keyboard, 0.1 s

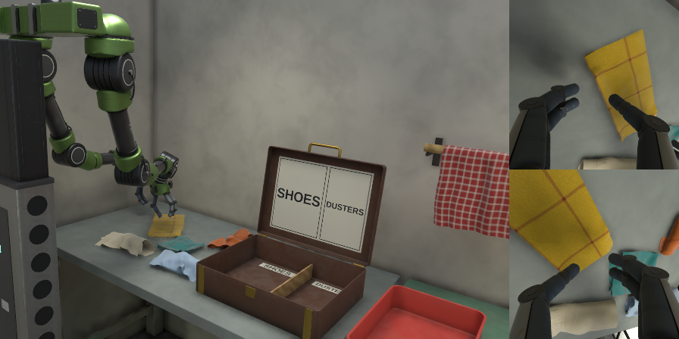R -361 657 1854, 24 96 -13, 89 -27 -36, 42, tips 0 -30 145, 12 29 147, -12 29 147. L -473 660 2038, 23 97 -1, 90 -22 -37, 43, tips 0 30 146, 12 -30 147, -12 -29 147. Base. Camera 1532, 1 23 97, 100 -5 0

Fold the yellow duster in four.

R> d3 r2 w6 e4 j1 L> d1 r2 s5 e4 j1
